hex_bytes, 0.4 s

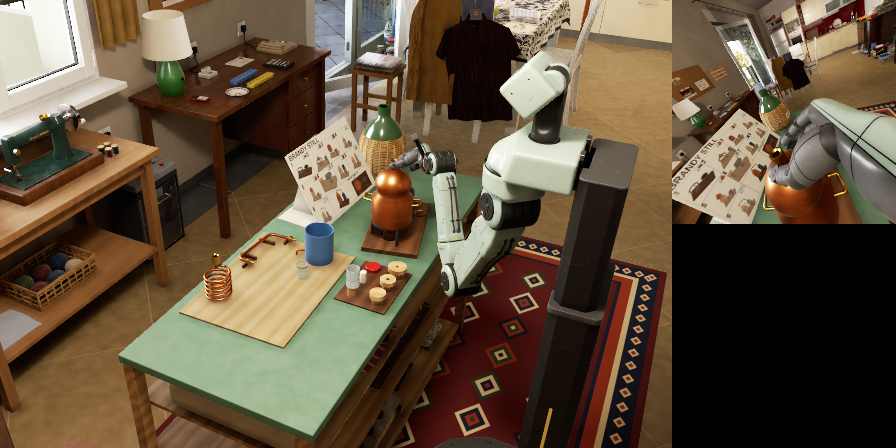R 215 1001 2013, -71 53 46, 55 1 84, 24, tips 20 26 149, 20 87 150, 8 52 89, -14 48 80. Base. Camera 1314, 1 52 85, 100 -1 0

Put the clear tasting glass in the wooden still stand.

7A263562179B7E5846B108007BC800800844800800800800800800800800800800
